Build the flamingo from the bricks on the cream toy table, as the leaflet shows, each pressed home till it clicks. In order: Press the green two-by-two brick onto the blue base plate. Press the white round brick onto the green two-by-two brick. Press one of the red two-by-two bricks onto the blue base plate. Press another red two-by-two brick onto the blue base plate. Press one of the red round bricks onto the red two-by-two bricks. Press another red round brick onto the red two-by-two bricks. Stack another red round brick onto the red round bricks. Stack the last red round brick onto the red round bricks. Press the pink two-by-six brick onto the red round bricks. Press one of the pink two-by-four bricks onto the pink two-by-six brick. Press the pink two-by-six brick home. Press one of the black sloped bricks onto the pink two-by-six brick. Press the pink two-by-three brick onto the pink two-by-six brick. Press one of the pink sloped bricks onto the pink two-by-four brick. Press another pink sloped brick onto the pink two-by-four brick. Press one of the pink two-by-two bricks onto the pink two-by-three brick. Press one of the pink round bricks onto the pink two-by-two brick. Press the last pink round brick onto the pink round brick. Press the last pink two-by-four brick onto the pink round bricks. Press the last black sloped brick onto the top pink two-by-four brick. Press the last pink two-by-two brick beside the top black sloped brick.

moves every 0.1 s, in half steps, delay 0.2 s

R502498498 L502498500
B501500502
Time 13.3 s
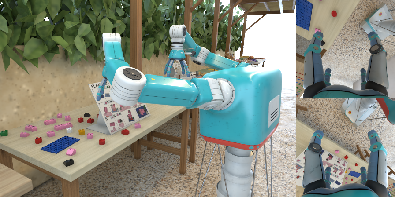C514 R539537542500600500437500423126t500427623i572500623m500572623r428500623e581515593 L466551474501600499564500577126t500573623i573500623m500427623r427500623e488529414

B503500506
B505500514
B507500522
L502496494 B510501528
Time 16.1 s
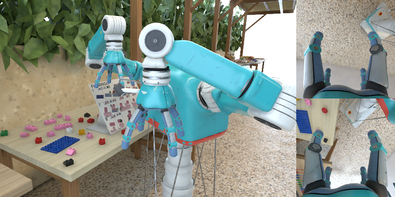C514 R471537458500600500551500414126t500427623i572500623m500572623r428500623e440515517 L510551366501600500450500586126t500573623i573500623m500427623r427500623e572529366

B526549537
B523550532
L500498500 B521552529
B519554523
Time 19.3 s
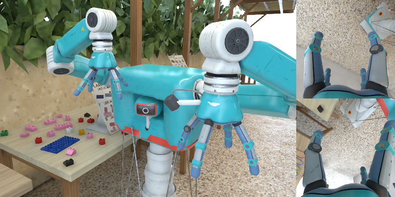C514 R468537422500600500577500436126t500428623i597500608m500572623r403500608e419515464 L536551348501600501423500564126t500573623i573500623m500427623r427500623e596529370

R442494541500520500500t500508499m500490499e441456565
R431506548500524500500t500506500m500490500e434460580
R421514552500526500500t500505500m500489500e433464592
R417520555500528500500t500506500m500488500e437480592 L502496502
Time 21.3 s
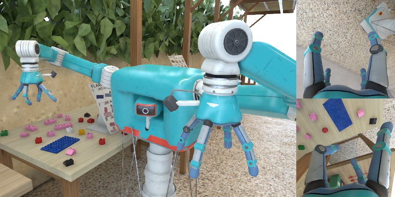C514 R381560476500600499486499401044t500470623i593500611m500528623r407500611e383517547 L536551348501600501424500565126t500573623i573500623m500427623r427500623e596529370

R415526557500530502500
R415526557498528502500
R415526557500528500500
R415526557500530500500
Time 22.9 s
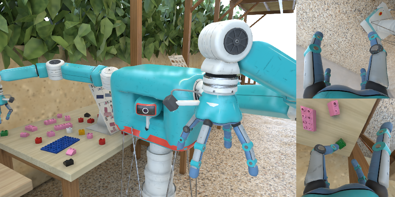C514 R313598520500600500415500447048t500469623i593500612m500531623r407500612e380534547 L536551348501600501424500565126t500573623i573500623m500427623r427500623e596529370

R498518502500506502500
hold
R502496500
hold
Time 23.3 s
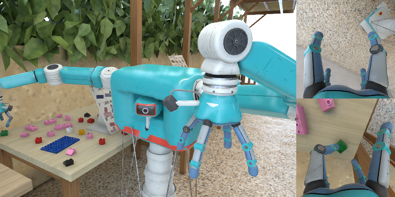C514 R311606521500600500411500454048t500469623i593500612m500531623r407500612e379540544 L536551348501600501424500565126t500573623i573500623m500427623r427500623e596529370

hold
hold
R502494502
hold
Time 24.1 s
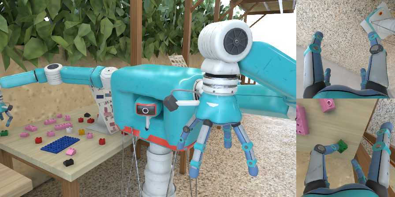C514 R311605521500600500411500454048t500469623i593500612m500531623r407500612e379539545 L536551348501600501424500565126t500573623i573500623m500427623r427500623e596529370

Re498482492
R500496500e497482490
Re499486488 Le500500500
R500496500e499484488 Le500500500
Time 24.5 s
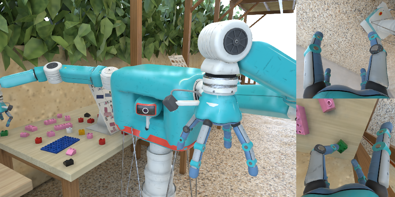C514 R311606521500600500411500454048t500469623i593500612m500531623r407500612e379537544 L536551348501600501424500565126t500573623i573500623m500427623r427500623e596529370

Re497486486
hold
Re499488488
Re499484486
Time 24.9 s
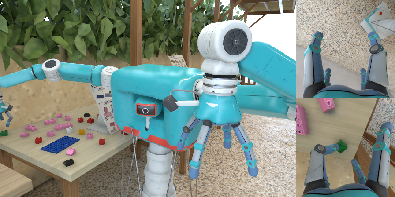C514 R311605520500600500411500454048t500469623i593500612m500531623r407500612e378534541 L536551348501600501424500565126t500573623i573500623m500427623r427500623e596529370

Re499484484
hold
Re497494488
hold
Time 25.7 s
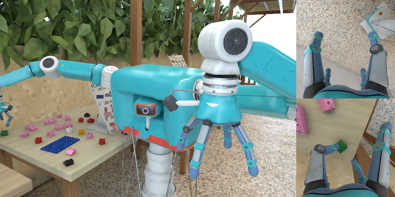C514 R311605520500600500411500454048t500469623i593500612m500531623r407500612e378530537 L536551348501600501424500565126t500573623i573500623m500427623r427500623e596529370

R511534521498502500500i503500497m500495499r497500497e502518528
R502536508m500497500e496526506
R500528498500500500500t500504500m500495500e498522496
R500516498t500504500
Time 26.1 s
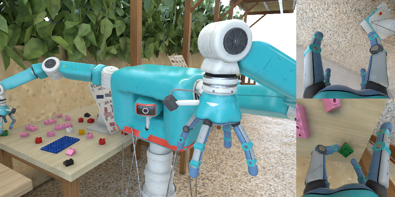C514 R313611524500600500411500455043t500472623i593500612m500528623r407500612e379531542 L536551348501600501424500565126t500573623i573500623m500427623r427500623e596529370

R500506502t500504500m500495500
Rt500504500m500495500
Rt500504500m500495500
Rt500504500m500495500
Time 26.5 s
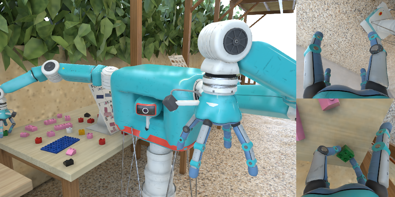C514 R313615524500600500411500455034t500476623i592500612m500523623r408500612e378535541 L536551348501600501424500565126t500573623i573500623m500427623r427500623e596529370

R502492502t500501500m500499500
R504474502t500504498i503500497m500493497r497500497
R508456498t500508496i501500499m500487494r499500499
R525446489t500510495i498500502m500485492r502500502
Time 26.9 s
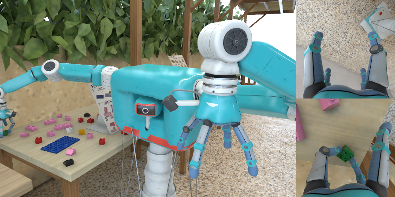C514 R313614524500600500411500455030t500478623i592500612m500521624r408500612e378535541 L536551348501600501424500565126t500573623i573500623m500427623r427500623e596529370

R547446479t500509496i496500503m500486493r504500503
R568454470t500509496i496500503m500485493r504500503
R582464463i496500503m500486494r504500503
R588472459t500510496i496500502r504500503
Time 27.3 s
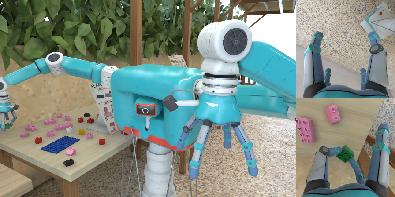C514 R320603521500600500411500455027t500479622i589500615m500519622r411500615e381525548 L536551348501600501424500565126t500573623i573500623m500427623r427500623e596529370

R592478457500500498500
R594482457
R596486457i495500503e515488523
R596488455e513488517
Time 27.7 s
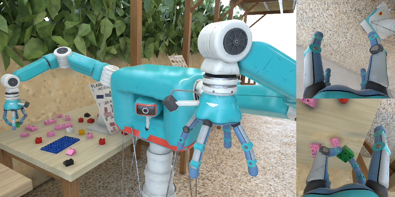C514 R339598512499600500411499455027t500479622i584500618m500519623r415500618e387518559 L536551348501600501424500565126t500573623i573500623m500427623r427500623e596529370

R594488457i494500503e509492510
R592488457
R590490457
R588494459i498500501
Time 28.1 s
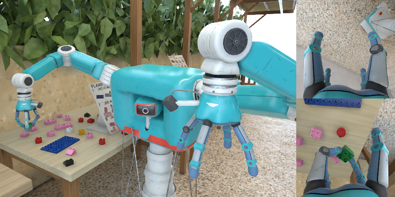C514 R360596502499600500411499455027t500480622i578500621m500519623r416500618e390516563 L536551348501600501424500565126t500573623i573500623m500427623r427500623e596529370

R580500464
R566510470
R549516477
R527510488
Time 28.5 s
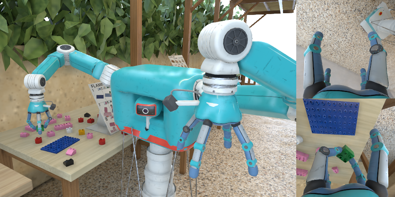C514 R378595494500600500411500455027t500480622i576500622m500519623r416500618e389515561 L536551348501600501424500565126t500573623i573500623m500427623r427500623e596529370

hold
hold
hold
R500498500
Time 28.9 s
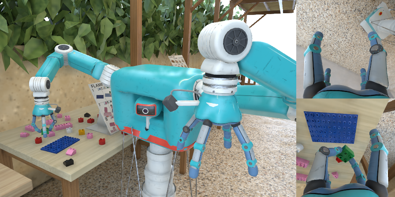C514 R384598491500600500411500455027t500480622i576500622m500519623r416500618e388514558 L536551348501600501424500565126t500573623i573500623m500427623r427500623e596529370

hold
R500498500
hold
R500498500
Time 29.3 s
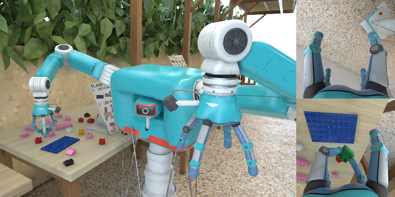C514 R383598491500600500411500455027t500480622i576500622m500519623r416500618e388514558 L536551348501600501424500565126t500573623i573500623m500427623r427500623e596529370

hold
hold
R498498504 L498498502 B499501500
B491501498
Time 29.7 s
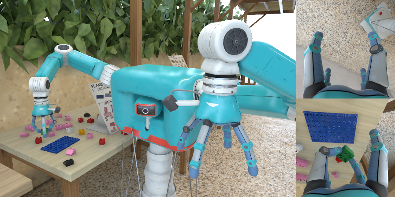C514 R383598491500600500411500455027t500480622i576500622m500519623r416500618e388514558 L536551348501600501424500565126t500573623i573500623m500427623r427500623e596529370

B477501494
B463500496
R506494504 B453499498
B449499493
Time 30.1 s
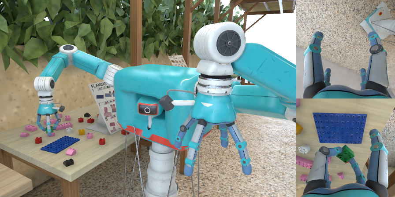C514 R388598500500600500410500457027t500480622i576500622m500519623r416500618e393515565 L536551352501600501426500567126t500573623i573500623m500427623r427500623e596530371

B452499490
B461498490
R500498500 B474498492
hold
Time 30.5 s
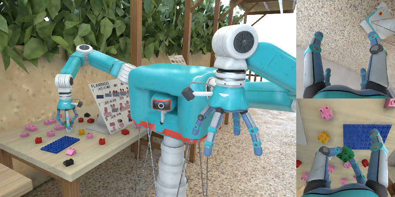C514 R402598518500600500409500459027t500480622i576500622m500519623r416500618e408514582 L548551368501600501427500568126t500573623i573500623m500427623r427500623e608530385

hold
hold
hold
hold
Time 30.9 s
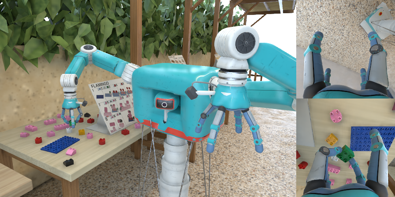C514 R405598522500600500408500460027t500480622i576500622m500519623r416500618e414514588 L549551370501600501428500569126t500573623i573500623m500427623r427500623e611530389

hold
hold
hold
hold
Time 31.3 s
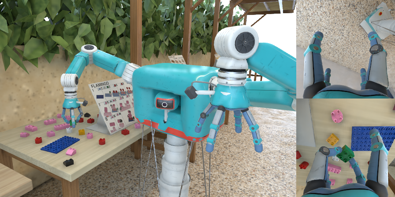C514 R405598523500600500408500460027t500480622i576500622m500519623r416500618e414514589 L549551371501600501428500569126t500573623i573500623m500427623r427500623e611530389

hold
R492508494500520500500 B500500500
R485516491500540500500
R481522489500550500500
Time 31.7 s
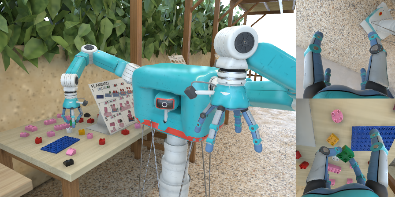C514 R405598523500600500407500462027t500480622i576500622m500519623r416500618e414514589 L549551371501600501428500569126t500573623i573500623m500427623r427500623e611530389

R479524485500556500500
R477526485500558500500
R477524485500556500500
R481522487500552500500e488502471
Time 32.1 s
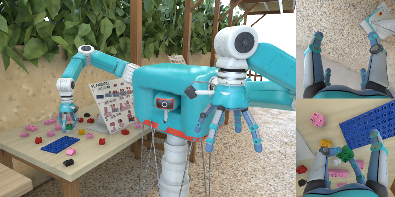C514 R401604519500600500400500501027t500480622i576500622m500519623r416500618e411515584 L549551371501600501428500569126t500573623i573500623m500427623r427500623e611530389

R485518489500544502500
R492508494500524502500
R498502500500508500500
hold
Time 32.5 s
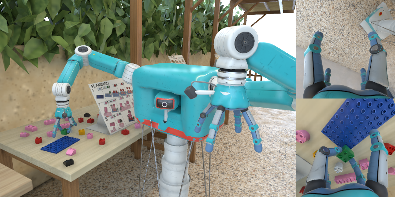C514 R397609517500600500407500536027t500480622i576500622m500519623r416500618e409516578 L549551371501600501428500569126t500573623i573500623m500427623r427500623e611529389

hold
hold
hold
R500496502
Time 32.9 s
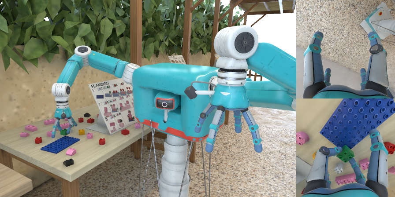C514 R397609517500600500407500537027t500480622i576500622m500519623r416500618e408517577 L549551371501600501428500569126t500573623i573500623m500427623r427500623e611529389

hold
R502496502
hold
hold
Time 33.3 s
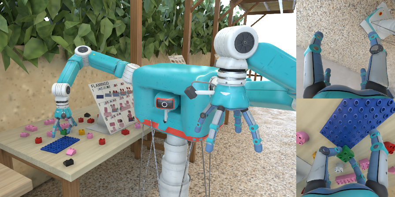C514 R397609517500600500407500537027t500480622i576500622m500519623r416500618e409516577 L549551371501600501428500569126t500573623i573500623m500427623r427500623e611529389

hold
R502504498500498500500t500516492i502500499m500477488r498500499
R504508494t500524485m500467477
R504512496500498502500t500525485i501500499m500466477r499500499
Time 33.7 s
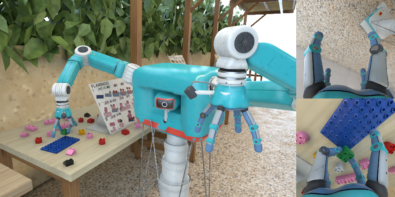C514 R397609517500600500407500537027t500480622i576500622m500519623r416500618e409516577 L549551371501600501428500569126t500573623i573500623m500427623r427500623e611529389

R502512498i499500500
R502512500m500466476
R500508502r498500499
R500502502
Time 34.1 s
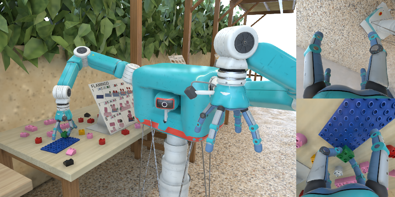C514 R397612516499600500407499536025t500481622i576500621m500519622r417500619e408517575 L549551371501600501428500569126t500573623i573500623m500427623r427500623e611529389

hold
hold
R500502502
R500508502
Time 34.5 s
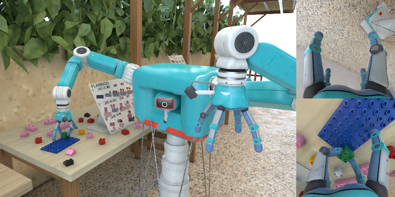C514 R397613516499600500407499536025t500481622i576500621m500519622r416500618e407518575 L549551371501600501428500569126t500573623i573500623m500427623r427500623e611529389

R502510502
R502510502
R502512502
R502512502
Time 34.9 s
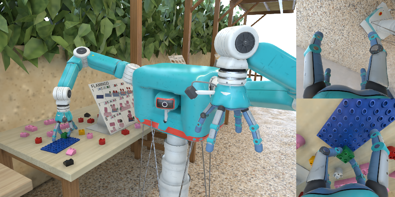C514 R397613516499600500407499536025t500481622i576500621m500519622r415500618e407518575 L549551371501600501428500569126t500573623i573500623m500427623r427500623e611529389

R502510502
R502512502
hold
R502512504
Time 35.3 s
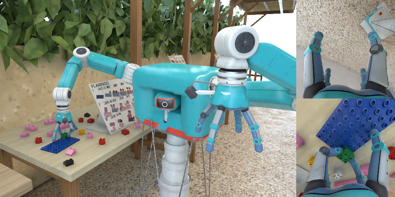C514 R397614516499600500407499536025t500481622i576500621m500519622r415500618e407518574 L549551371501600501428500569126t500573623i573500623m500427623r427500623e611529389

hold
hold
R500500502t500512494m500480490
Rt500499500m500499500
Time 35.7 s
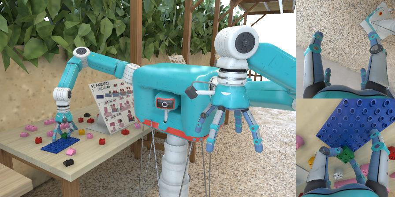C514 R397614516499600500407499536025t500481621i576500621m500519622r415500618e407518575 L549551371501600501428500569126t500573623i573500623m500427623r427500623e611529389

R500500502t500499500m500501500
R502496502t500498500m500503500
R502494502t500497500m500503500
R500490500t500501500m500499500
R500472502t500494500i507500497m500508500r496500497
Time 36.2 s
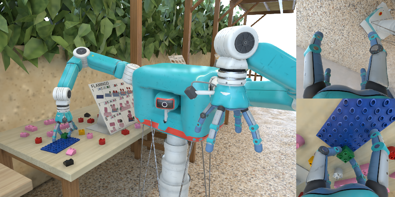C514 R397614516499600500407499536030t500478622i576500621m500522623r415500618e407518575 L549551371501600501428500569126t500573623i573500623m500427623r427500623e611530389

R500458508500502500500t500493500i511500494r493500494
R498462530500510498500t500493501i512500493
R495476558500520498500i511500493m500504500
R492488573500524498500t500498501i509500493r496500497
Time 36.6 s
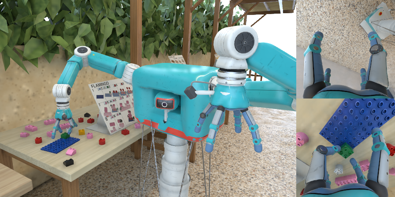C514 R397609517499600500407499536041t500473622i581500619m500527623r414500617e408517578 L549551371501600501428500569126t500573623i573500623m500427623r427500623e611529389

R492496575500526500500i507500494r491500492
R494500568500524500500i505500496
R495500556500520498500r493500494
R498498532
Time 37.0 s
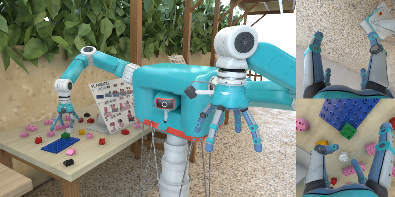C514 R395606531500600500414500552048t500469623i593500611m500531623r410500614e414517592 L549551371501600501428500569126t500573623i573500623m500427623r427500623e611529389

R499498510500504500500r498500498
Rr497500497
hold
R500500502r498500498
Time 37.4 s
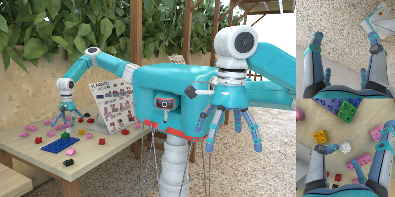C514 R394606538501600500420501560048t500469623i596500609m500531623r406500611e418518598 L549551371501600501428500569126t500573623i573500623m500427623r427500623e611529389

R500510500500500502500
R500522500t500503500m500497500r497500497
R502530500502500502500t500504499m500496499r497500497
R500530500t500503500m500498500r496500497
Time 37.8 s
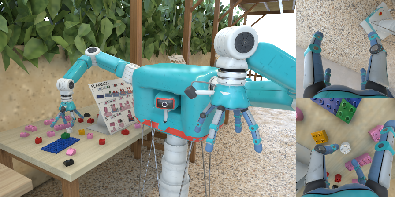C514 R394607538500600500420500560048t500469623i596500609m500531623r407500612e418518598 L549551371501600501428500569126t500573623i573500623m500427623r427500623e611529389

R500524500t500505500m500496500
R500516502m500497501
R502508502t500505500m500496501
R502500500t500505500m500496500
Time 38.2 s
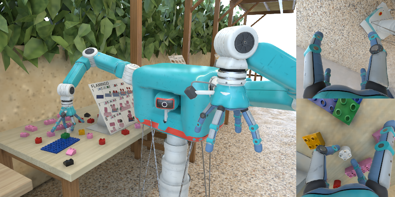C514 R394614538500600501420499560041t500474623i596500609m500528623r405500610e415519594 L549551371501600501428500569126t500573623i573500623m500427623r427500623e611529389

Rt500505500m500495500
Rt500505500m500495500
R500492500t500501500m500499500
R500474500498502500500t500504498m500494497r501500501
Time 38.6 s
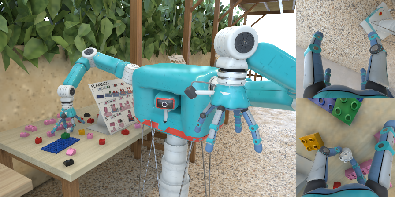C514 R394615538500600501420499560030t500480623i596500609m500523623r404500609e415520594 L549551371501600501428500569126t500573623i573500623m500427623r427500623e611529389

R504452496498500500500t500507496i497500503m500488494r504500503
R515442479498492500500t500510495i494500505m500484493r505500504
R528446456500486500500i494500505m500486494r505500504
R541466436500482500500i494500504m500486494r505500504
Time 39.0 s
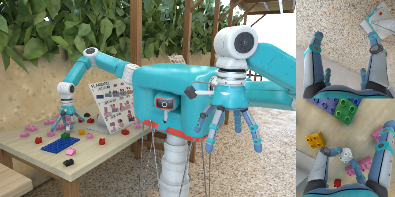C514 R394610537500600500420500560028t500481623i596500609m500522623r405500610e417519596 L549551371501600501428500569126t500573623i573500623m500427623r427500623e611529389

R550486419500480498500i495500504r505500504
R552502417500480498500i494500504r506500504
R548512423500480500500i494500504r506500504
R539522440500484500500i496500503r506500504e474498427
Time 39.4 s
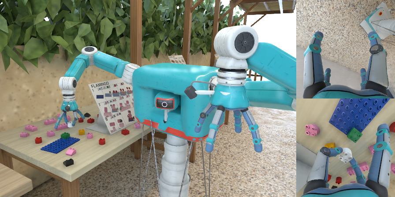C514 R403602524500600500413500549027t500481623i588500615m500521622r411500615e413517589 L549551371501600501428500569126t500573623i573500623m500427623r427500623e611529389

R526530461500488500500i496500502r506500503
R513520479498492500500
Ri499500500
Ri498500501r503500502
